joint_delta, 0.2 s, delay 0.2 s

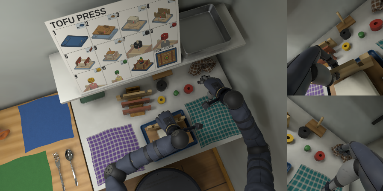R joints 31 38 -9 112 36 -96 21, 551 -310 175, 0 0 -100, 100 0 0, 96, tips 15 -12 123, 21 106 124, 4 106 125, -13 107 122, -28 104 102. L joints 53 -1 -68 100 15 -108 73, 484 -93 125, 0 0 -100, -100 -5 0, 6, tips 11 -36 124, 20 -56 126, 7 -57 125, -10 -43 56, -22 -42 51. Torso joints 695. Base. Camera 341 84 1180, 28 -11 -96, -33 -94 1

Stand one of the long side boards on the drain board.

R500500500501500500500500 L489504492497492512504494t506469486i500518492m498515492r500500500l501501501
